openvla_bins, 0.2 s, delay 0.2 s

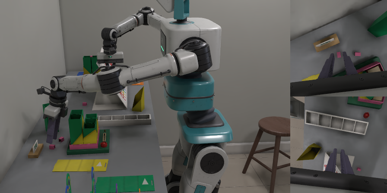R -171 -62 1808, 2 94 34, -100 4 -6, 13. L -399 179 1506, -23 89 38, 22 -34 92, 30. Base. Camera 719, -2 -94 -34

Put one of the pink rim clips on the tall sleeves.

128 128 128 128 128 128 26 128 137 131 127 128 129 22 128 128 128
